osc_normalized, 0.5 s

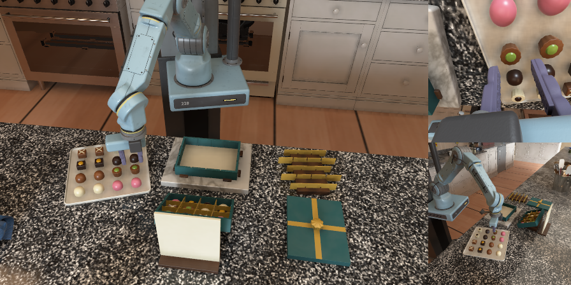R 590 -211 55, 0 0 -100, 8 -100 0, 36. Base. Camera 1369 -103 761, -75 11 -65, 14 99 0

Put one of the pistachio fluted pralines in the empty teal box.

[0.001, -0.003, -0.199, 0.001, 0.007, 0.000, 0.00, 0.000, 0.000, 0.000]
